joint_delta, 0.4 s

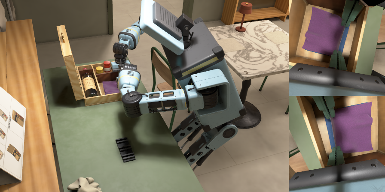R joints 108 71 -93 125 -96 74 136, 403 -292 39, 2 15 -99, 99 15 4, 2. L joints 106 -4 -94 94 68 -68 19, 393 -188 40, 11 -37 -92, -99 -15 -5, 2. Torso joints 389. Base. Camera 546 1307 1192, -14 -77 -62, -99 16 3

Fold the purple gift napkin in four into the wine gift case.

R501500501500502502500510 L502499501498505495498515 B500500500
